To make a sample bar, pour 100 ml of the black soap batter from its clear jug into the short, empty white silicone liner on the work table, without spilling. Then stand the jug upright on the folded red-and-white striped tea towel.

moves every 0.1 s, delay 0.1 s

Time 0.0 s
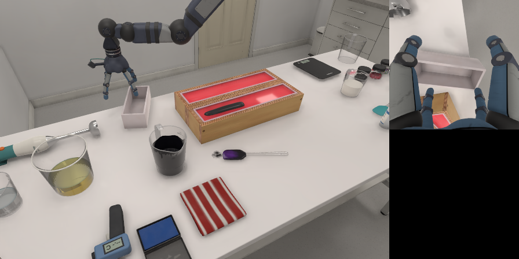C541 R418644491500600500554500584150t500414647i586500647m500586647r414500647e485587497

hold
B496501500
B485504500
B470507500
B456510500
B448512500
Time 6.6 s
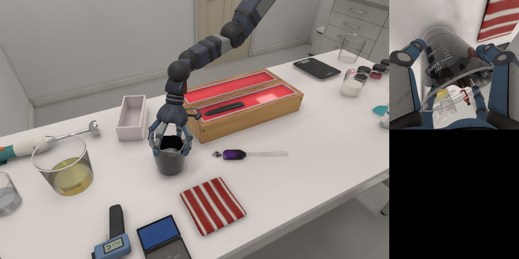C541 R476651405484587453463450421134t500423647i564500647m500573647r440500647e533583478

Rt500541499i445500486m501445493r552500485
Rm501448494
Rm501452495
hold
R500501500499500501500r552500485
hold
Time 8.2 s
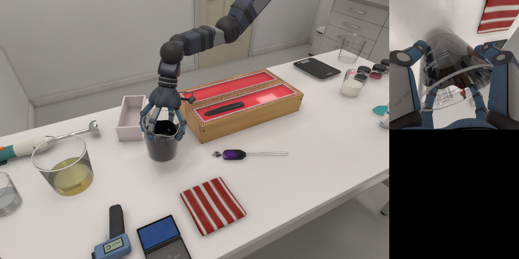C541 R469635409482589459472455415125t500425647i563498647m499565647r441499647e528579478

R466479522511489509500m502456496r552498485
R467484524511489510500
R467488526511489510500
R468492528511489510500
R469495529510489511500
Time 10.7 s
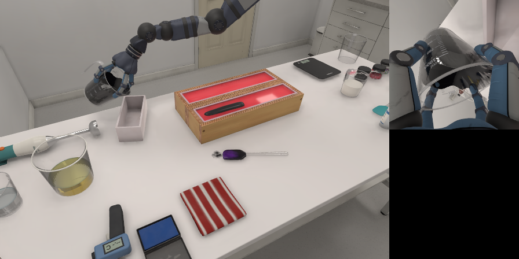C541 R415630472437573473551513415122t500425647i563497647m499563647r441498647e520579502

R500499499500500502500
R501500499501501504500
R502502499501501505500
R502504499502500507500t500541498m503460496r552492483
R503505499503501510500
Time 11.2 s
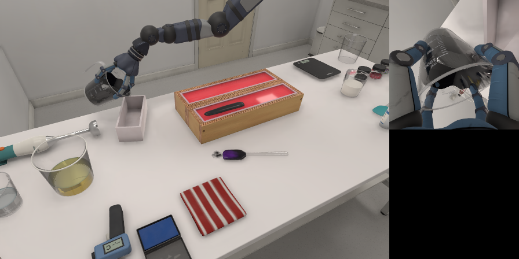C541 R416631471433570474549516414122t500425647i563497647m499563647r441498647e522582501

R506507498504502513500
R507506497506503515500
R508504497507503516500
R509500496507503517500
R510497497507502518500
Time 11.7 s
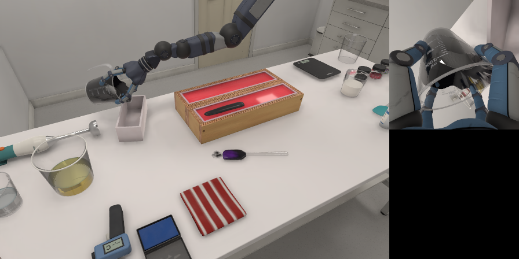C541 R419634470417553483540536415122t500425647i563498647m499563647r441498647e534591498

R509494497506501518500
R509495498504501516500
R508496498503501514500t500544497i441502481m501448488r556502481
R506496498502500511500t500547494
R504497498502500508500
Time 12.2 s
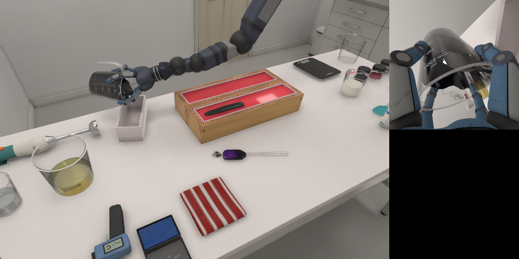C541 R423631469405528488525552418121t500426647i563498646m499563646r441499647e544597496

R502497500501500506500
R502499499t500546494i440501480r557499480
R501499500
hold
R499499500501500501500
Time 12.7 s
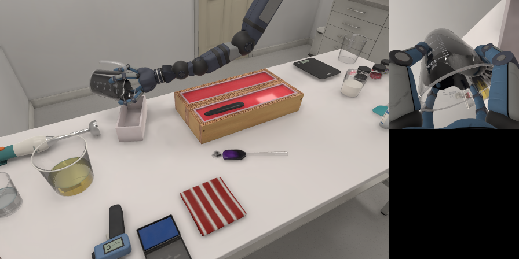C541 R424630469403522488522554419120t500428646i562499646m500564646r441501647e546598496

hold
hold
R500499500500500501500
R502498500500500503500
R503498499501500505500
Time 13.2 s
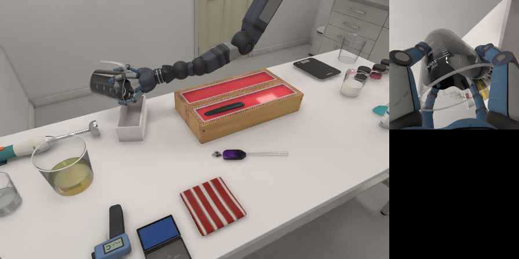C541 R424630469403522489522555419120t500428646i562499646m500564646r441501647e546598496

hold
hold
R500499501
hold
hold
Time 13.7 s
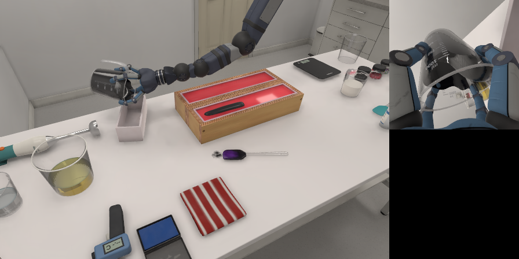C541 R425630469402518489520556420120t500428646i562499646m500564646r441501647e546598496

R501498499501500503500
R502498499501500505500
R502499499501500504500
hold
R500499500
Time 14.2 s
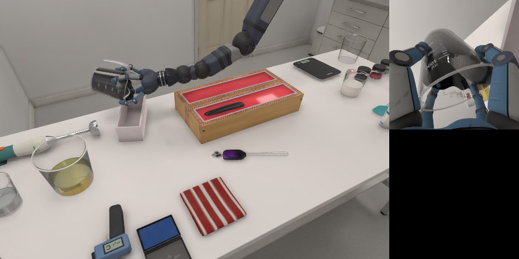C541 R426630468402514489517558420120t500428646i562499646m500564646r441501647e547598495

hold
hold
hold
R499499500
R498499500
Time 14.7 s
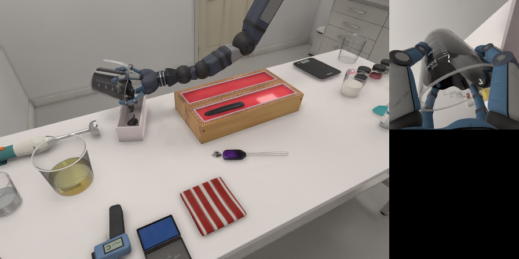C541 R426630469402514489517558420120t500428646i562499646m500564646r441501647e547598495

hold
hold
R500499500
hold
hold
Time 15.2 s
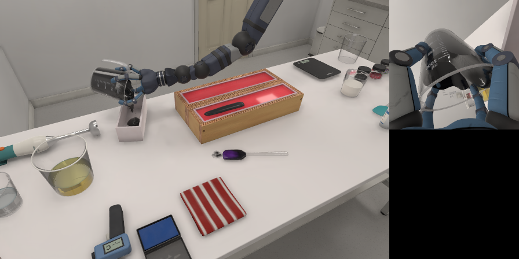C541 R426630469402514489517558420120t500428646i562499646m500564646r441501647e546598495

hold
hold
hold
hold
hold
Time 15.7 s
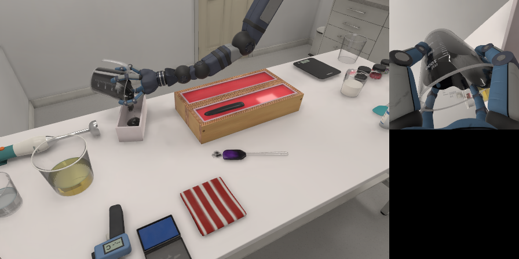C541 R426630469402514489517558420120t500428646i562499646m500564646r441501647e546598495

hold
hold
hold
R501499500500500502500
R502499499500500503500
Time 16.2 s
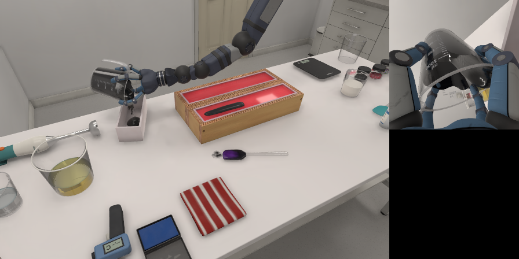C541 R426630469402514489517558420120t500428646i562499646m500564646r441501647e546598495

hold
hold
R500499500501500501500
hold
hold
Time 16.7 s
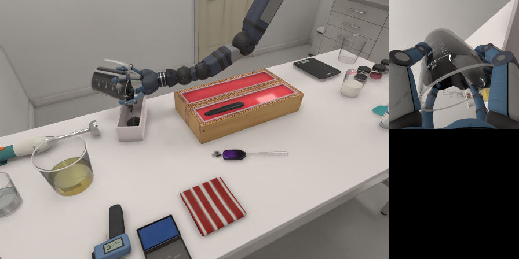C541 R426629468401512489516559421120t500428646i562499646m500564646r441501647e547598495

hold
R500499500500500502500
R501499500500500503500
hold
hold
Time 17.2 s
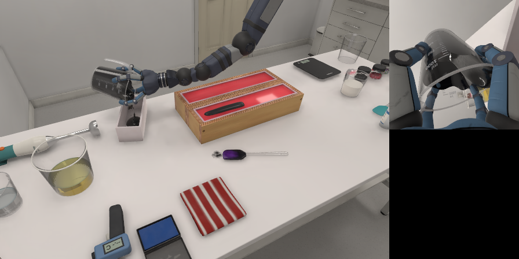C541 R426629468401509489514559421120t500428646i562499646m500564646r441501647e547598495

R500499500
hold
hold
R501499499501500502500
R502499499501500504500
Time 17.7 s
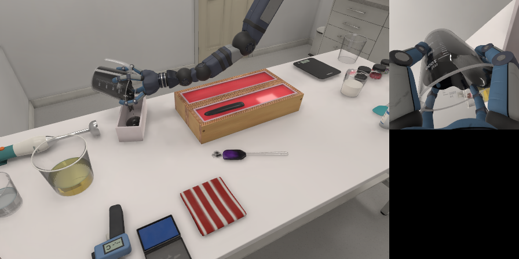C541 R427629468401509489514559421120t500428646i562499646m500564646r441501647e547598495

hold
hold
hold
hold
hold
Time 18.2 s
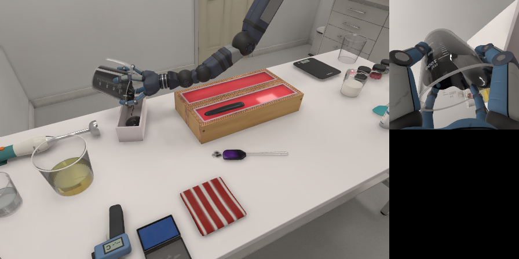C541 R427629468401506489513560421120t500428646i562499646m500564646r441501647e547598494

hold
hold
hold
hold
R501499500501500502500
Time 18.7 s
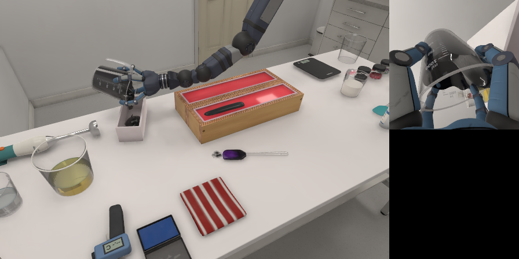C541 R427629468401506489513560421120t500428646i562499646m500564646r441501647e547598494

R501499500501500503500
R501499499
hold
R500499500
hold
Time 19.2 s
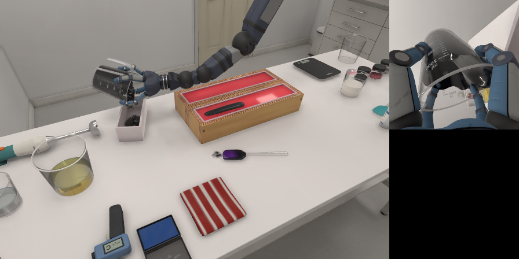C541 R428629468401504489511561421120t500428646i562499646m500564646r441501647e547598494

hold
R499499500500500499500
R497500501499500496500
R493501502498500492500
R491501502497500489500
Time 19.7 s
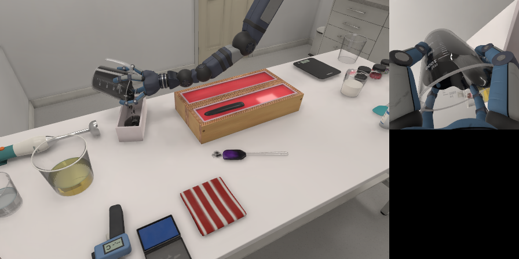C541 R427630468401509489514559421120t500428646i562499646m500564646r441501647e547598495

R489501502497500486500
R489502502497500483500
R489503502496500483500
R489504502496500483500
R489504503496500482500
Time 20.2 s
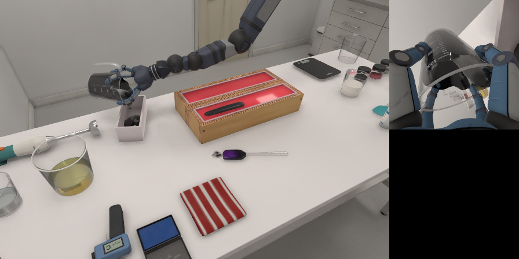C541 R421632469408537488530547417120t500428646i562499646m500564646r441501647e543596496

R489502502496500482500
R490498502497500483500
R491493502497500483500
R492490502497500485500
R493490502497500487500
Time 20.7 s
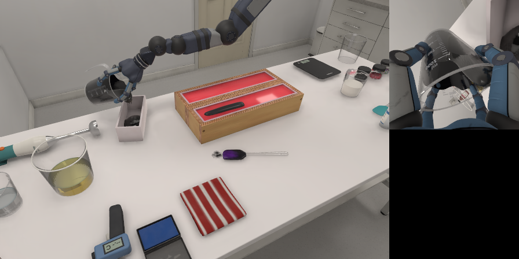C541 R416632470425564484543529414120t500428646i562499646m500564646r441501647e530588496

R496493501498499490500
R497495501499499494500
R500498500499500497500
R499498500
hold
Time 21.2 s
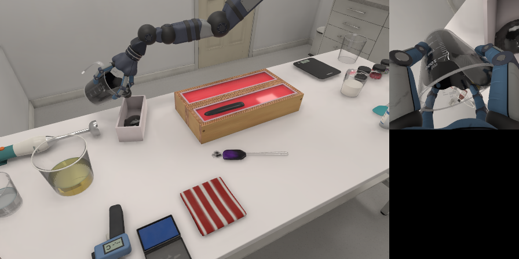C541 R415630471434573482547520414120t500428646i562499646m500564646r441501647e521580497

hold
hold
hold
hold
hold
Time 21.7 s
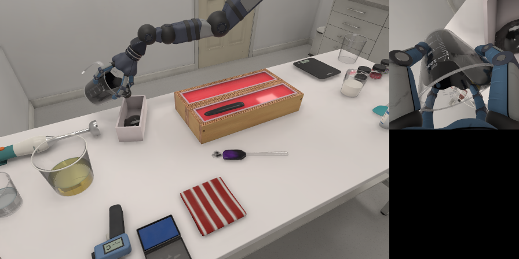C541 R415630471434573482547520414120t500428646i562499646m500564646r441501647e521580497

hold
hold
hold
hold
hold
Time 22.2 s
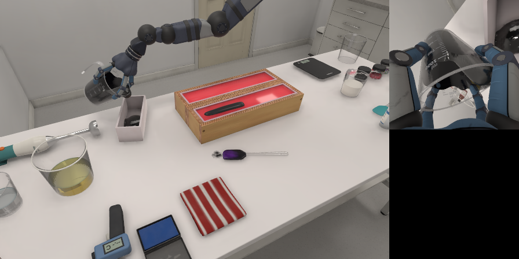C541 R415630471434573482546520414120t500428646i562499646m500564646r441501647e521580497

hold
hold
R500498499500501500500
R500496498500502500500
R501494494500504499500
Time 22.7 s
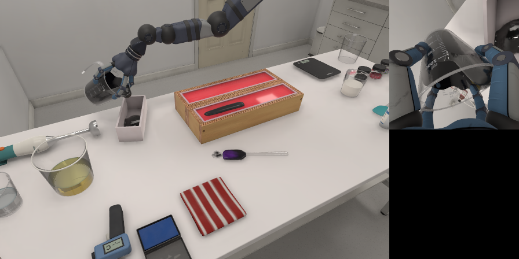C541 R415630471434573483546520413120t500428646i562499646m500564646r441501647e521580497

R503494491500506497500
R505493484499507495500
R507492480498508494500
R511490472497509492500
R516490467496510489500
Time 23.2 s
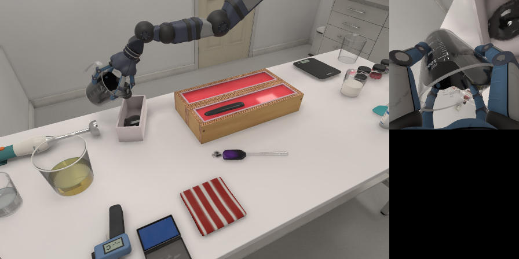C541 R418627463439579489536515408120t500428646i562499646m500564646r441501647e521577490

R518490462495511487500
R521491459494510486500
R524492457493510487500
R526495457492509487500
R529496457492509487500
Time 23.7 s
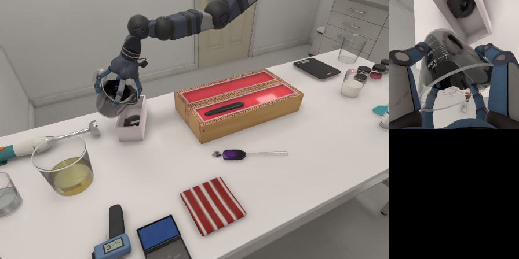C541 R431623441458590489519497402120t500428646i562499646m500564646r441501647e518566476

R530496458492509487500
R531498458491508487500
R532499460490507488500
R534500461490507490500
R535501461491507490500
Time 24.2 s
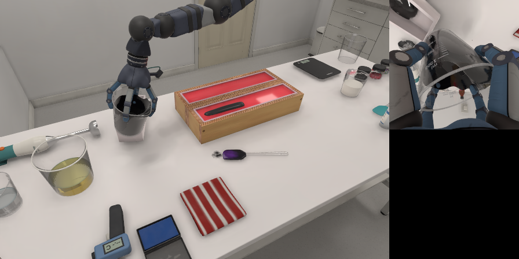C541 R448622419477595480500479402120t500428646i562499646m500564646r441501647e517559470

R536502461491507491500
R536501462491507492500
R539503464492506492500
R538502463492506493500
R539502464493506494500
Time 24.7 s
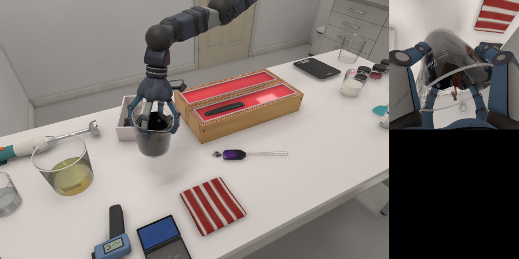C541 R469623398487594468482466408120t500428646i562499646m500564646r441501647e520559465

R540502465493506495500
R541502466494506496500
R542502467495505497500
R543501468496505498500
R543502470497506498500
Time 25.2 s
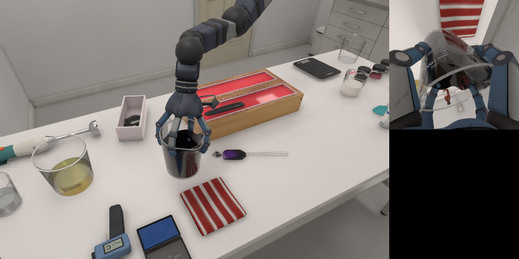C541 R492624379490591460469459414120t500428646i562499646m499564646r441501647e531566459

R543506471498506499500
R541513474499505499500
R531524482
R517532489500502500500
R507532495
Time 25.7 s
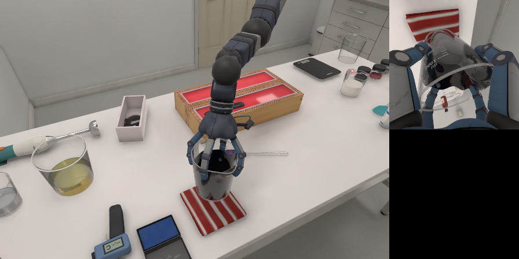C541 R512633366489591459461458418120t500428646i562499646m499564646r441501647e547573452

R502527499
R499520501
R499514500
R499510499
R500508500
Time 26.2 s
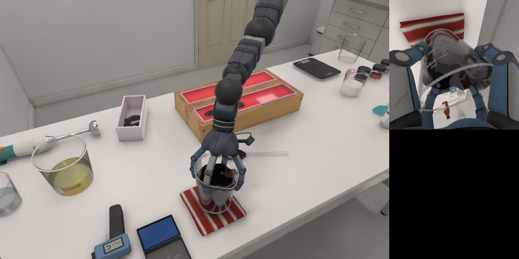C541 R513645366488590459460458419120t500428646i562499646m499564646r441501647e549572450

R500504501
hold
hold
hold
hold
